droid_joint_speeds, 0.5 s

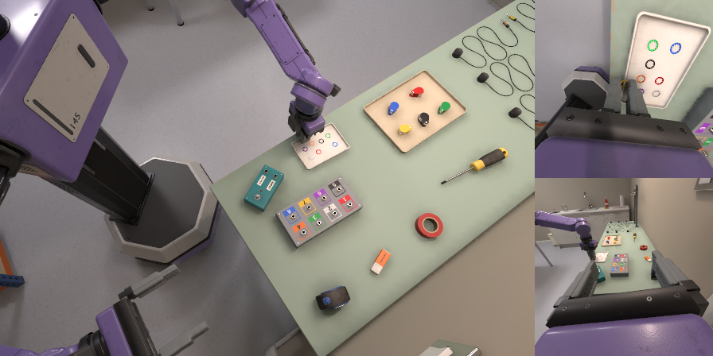R joints 137 130 50 127 117 53 -81, 443 -339 267, 71 70 -11, 71 -70 12, 94. L joints 84 26 79 72 63 90 60, 584 130 21, 0 0 -100, 64 -77 0, 14. Torso joints 732. Camera 580 -318 820, -8 35 -93, 98 19 -1

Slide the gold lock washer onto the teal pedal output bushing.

[0.00, 0.01, 0.01, 0.01, 0.00, 0.00, 0.00, 0.00, 0.13, 0.12, 0.03, 0.28, -0.05, -0.01, 0.09, 0.86, 0.000]
